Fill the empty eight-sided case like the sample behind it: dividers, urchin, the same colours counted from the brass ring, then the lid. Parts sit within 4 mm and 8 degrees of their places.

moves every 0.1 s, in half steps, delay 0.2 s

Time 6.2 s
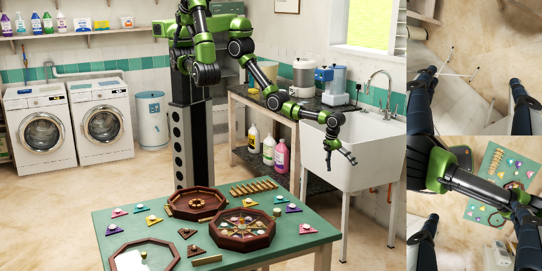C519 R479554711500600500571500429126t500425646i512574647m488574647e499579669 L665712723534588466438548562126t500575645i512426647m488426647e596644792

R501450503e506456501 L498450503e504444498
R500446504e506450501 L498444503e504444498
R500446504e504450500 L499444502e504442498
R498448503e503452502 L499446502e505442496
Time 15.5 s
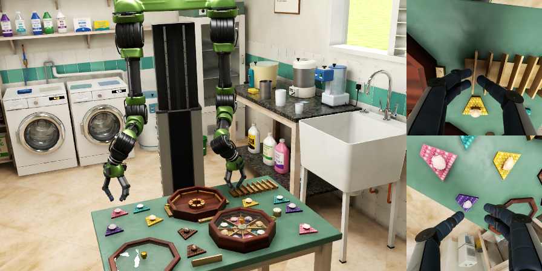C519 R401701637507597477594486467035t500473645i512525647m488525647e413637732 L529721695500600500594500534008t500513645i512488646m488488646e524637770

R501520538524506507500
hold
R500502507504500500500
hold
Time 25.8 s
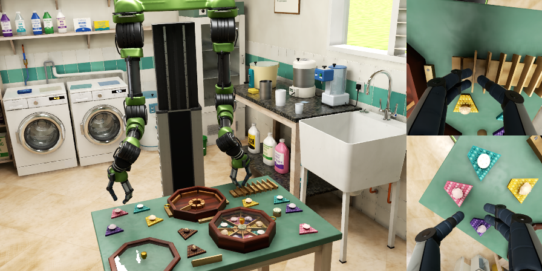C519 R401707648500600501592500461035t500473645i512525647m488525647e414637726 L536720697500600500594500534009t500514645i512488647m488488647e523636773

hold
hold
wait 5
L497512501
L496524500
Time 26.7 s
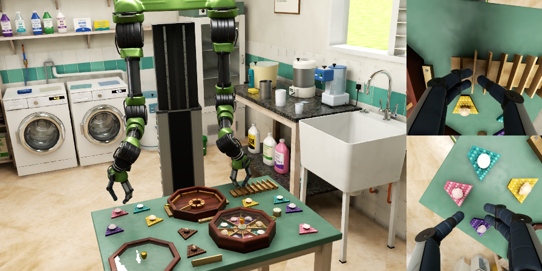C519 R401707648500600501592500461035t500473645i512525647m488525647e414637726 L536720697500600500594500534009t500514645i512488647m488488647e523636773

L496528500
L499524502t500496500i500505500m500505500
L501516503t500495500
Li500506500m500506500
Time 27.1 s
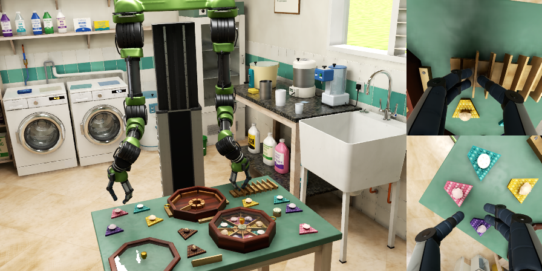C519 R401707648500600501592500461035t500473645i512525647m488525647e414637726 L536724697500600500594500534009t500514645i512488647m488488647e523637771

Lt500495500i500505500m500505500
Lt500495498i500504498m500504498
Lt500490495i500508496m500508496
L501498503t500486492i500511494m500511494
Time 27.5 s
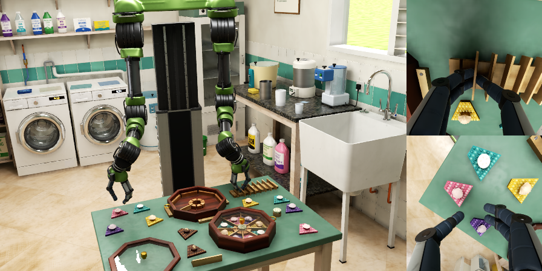C519 R401707648500600500592500461035t500473645i512525647m488525647e414637726 L536725697500600500594500534001t500510646i512492648m488492648e523637771

L499482502
L497462501t500486494i500512495m500512495
L488436497500508500500
L473424491500522500500
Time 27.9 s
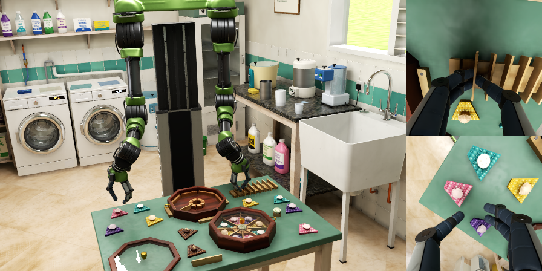C519 R401707648500600501592500461035t500473645i512525647m488525647e414637726 L536724697500600500594500534000t500509644i512493646m488493646e523637771

L440440479500548500500
L409466465500574500500
L387488459500590500500
L378496454500596500500
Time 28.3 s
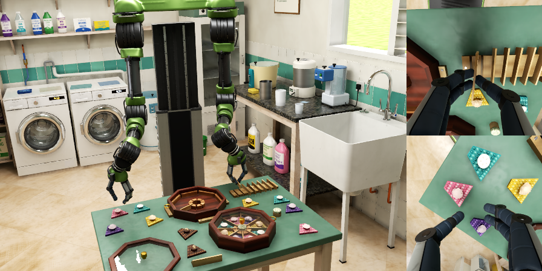C519 R401707648500600501592500461035t500473645i512525647m488525647e414637726 L530713694500600500598500518000t500509645i512493647m488493647e524636774

L376498455499598502500
L376498455499600502500
L376498455499600502500
L377498453499598502500
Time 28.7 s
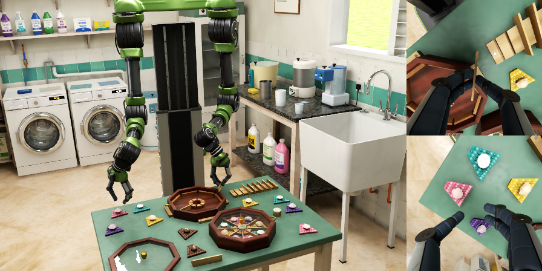C519 R401707648500600501592500461035t500473645i512525647m488525647e414637726 L509712686501600500593500462000t500509645i512493647m488493647e528637770

L377496453499598502500
L378496454499598502500
L380498455499596502500
L386498457499592502500
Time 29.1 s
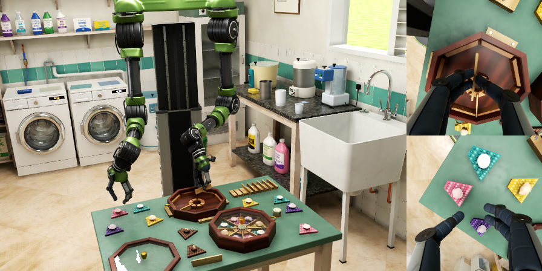C519 R401707648500600501592500461035t500473645i512525647m488525647e414637726 L488712678501600500556500417000t500509645i512493647m488493647e526637763

L404502462499578502500
L425506470499562502500
L453512482501538503500
L476514493501520503500
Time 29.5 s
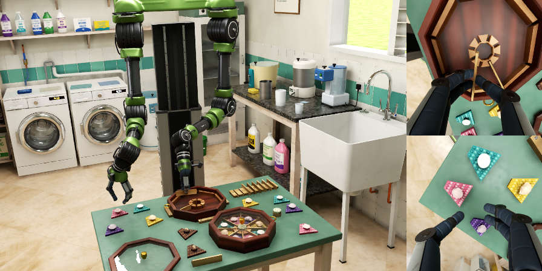C519 R401707648500600501592500461035t500473645i512525647m488525647e414637726 L470712671501600500508500400000t500509645i512493647m488493647e521638756

L494514499
L501510503
L502506501
hold
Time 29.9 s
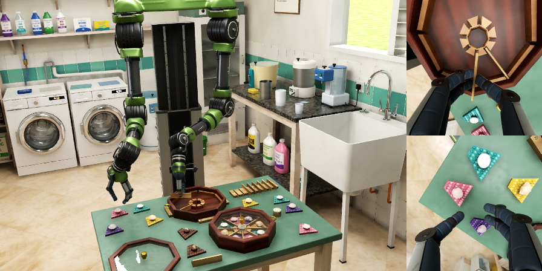C519 R401707648500600501592500461035t500473645i512525647m488525647e414637726 L465714669500600500495500400000t500509645i512493647m488493647e518637752

hold
hold
L500506504
L500514504500498500500
L497520505
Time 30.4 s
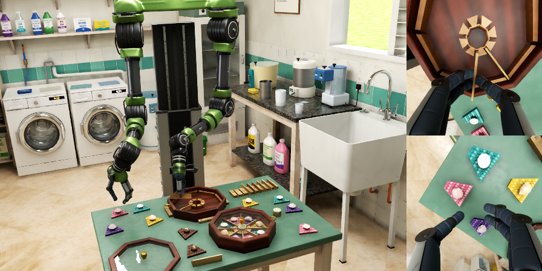C519 R401707648500600501592500461035t500473645i512525647m488525647e414637726 L465715669500600500495500400000t500509645i512493647m488493647e518637752

L496522502
L497526501
L497530501
L500532500
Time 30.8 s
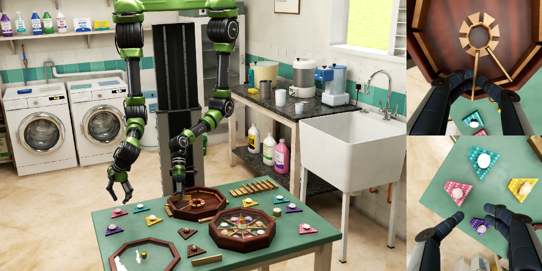C519 R401707648500600501592500461035t500473645i512525647m488525647e414637726 L465718669500600500496500400000t500509645i512493647m488493647e517637751

L502532501
L502522501
L502512501
hold
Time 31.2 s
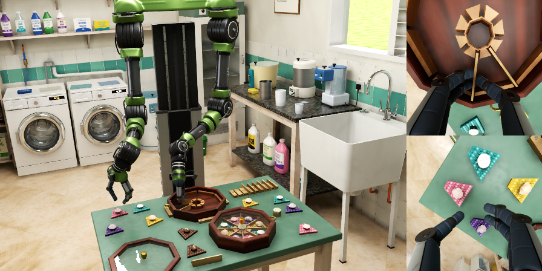C519 R401707648500600501592500461035t500473645i512525647m488525647e414637726 L464723669500600501496501400000t500509645i512493647m488493647e516637749

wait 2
Lt500493497i500506497m500506497
Lt500499500i500501500m500501500
Lt500502500i500499500m500499500
Lt500503500i500497500m500497500
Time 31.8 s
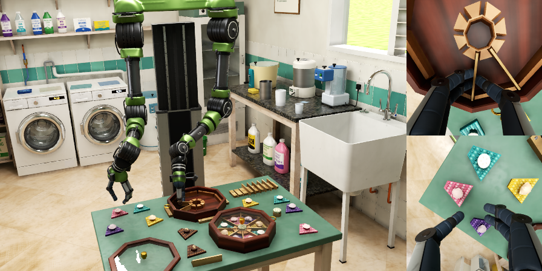C519 R401707648500600501592500461035t500473645i512525647m488525647e414637726 L464725669500600500496500400000t500509645i512493647m488493647e516637749

Lt500503500i500496500m500496500
Lt500505500i500494500m500494500
Lt500503500
Lt500502500
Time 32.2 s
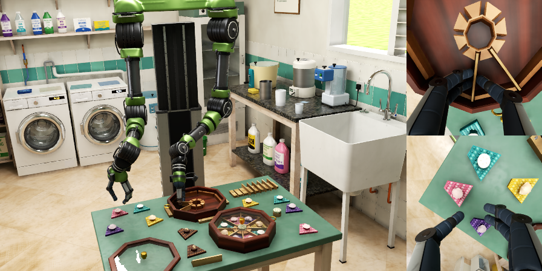C519 R401707648500600501592500461035t500473645i512525647m488525647e414637726 L465725669500600500496500400006t500512645i512489647m488489647e516637749

hold
hold
L501488503
L501468503
L515452506500490500500t500498499i500503499m500503499
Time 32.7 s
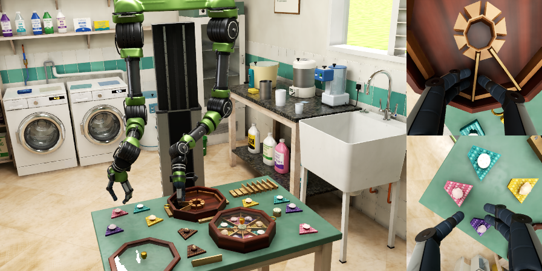C519 R401707648500600501592500461035t500473645i512525647m488525647e414637726 L464725669500600500496500400013t500515645i512485647m488485647e516637749

L538444515500474500500t500494498i500506498m500506498
L570454527500452500500t500498499i500502499m500503499
L598472539498430499500t500495498i500504498m500504498
L618490548500416500500t500502502i500498501m500498501
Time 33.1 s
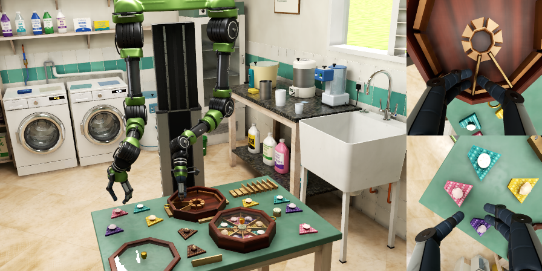C519 R401707648500600501592500461035t500473645i512525647m488525647e414637726 L467719670500600500502500400008t500513645i512488646m488488646e518637752

L628498550500408500500t500503502
L630500551500406500500
L630500551499406497500
L628500550499406497500
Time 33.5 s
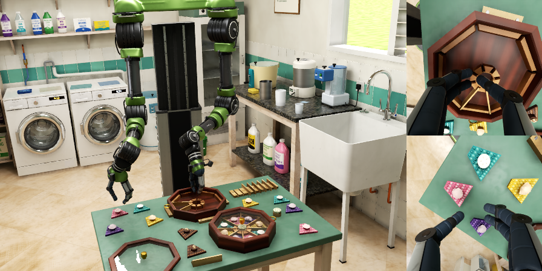C519 R401707648500600501592500461035t500473645i512525647m488525647e414637726 L487715678499600500551501414008t500513645i512488646m488488646e525638761

L628500550501406498500
L630502551501406498500
L630502551501406498500
L627502552501408498500
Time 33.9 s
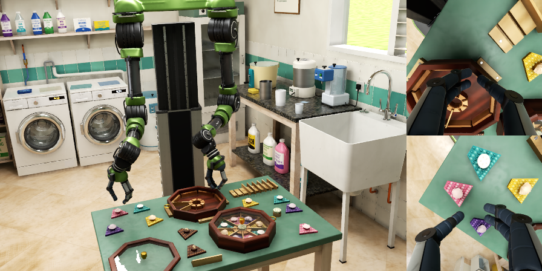C519 R401707648500600501592500461035t500473645i512525647m488525647e414637726 L507715685499600499585501448009t500514646i512487647m488488647e528637770

L626502551501410498500
L614504546501418498500
L596510538501430498500
L567518528501450498500
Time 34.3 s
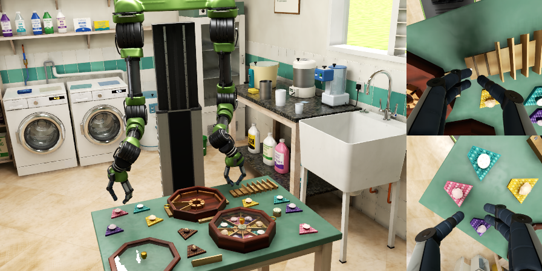C519 R401707648500600501592500461035t500473645i512525647m488525647e414637726 L531716695499600499600501506009t500514646i512487647m488487647e526636776

L539522516501472498500
L517522507
L505516503
hold
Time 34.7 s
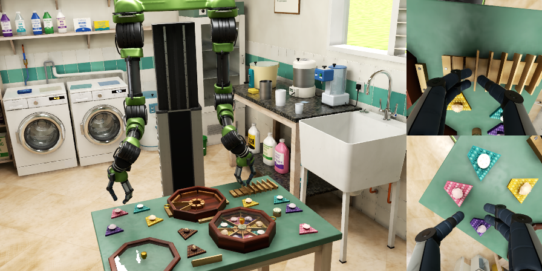C519 R401707648500600501592500461035t500473645i512525647m488525647e414637726 L542719699499600500594501534009t500514646i512487647m488487647e521636776

L499504502
hold
hold
hold
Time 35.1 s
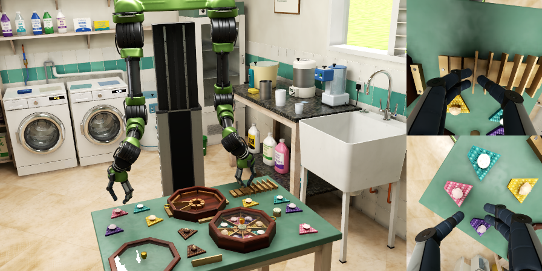C519 R401707648500600501592500461035t500473645i512525647m488525647e414637726 L542720699500600500594500534009t500514646i512487647m488487647e521636775

L502512501
L502524501500498500500
L502530501
L499526502
L499516502
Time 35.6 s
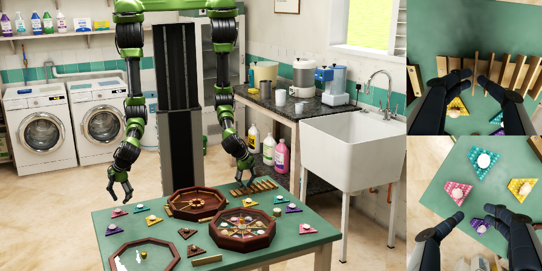C519 R401707648500600501592500461035t500473645i512525647m488525647e414637726 L543723699500600500594500535009t500514646i512487647m488487647e521636774

hold
hold
Lt500496500i500504500m500504500
Lt500495500i500505500m500505500
